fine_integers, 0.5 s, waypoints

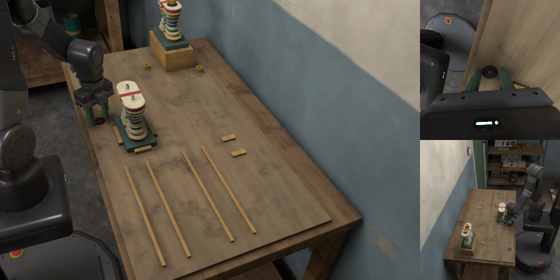R 307 185 24, 0 0 -100, 87 50 0, 42. Camera 250 -843 823, 29 69 -67, 93 -36 4
30691,18450,2404,15683,27174,-39,4173

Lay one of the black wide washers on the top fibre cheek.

30690,18453,3604,15695,27169,6,2177
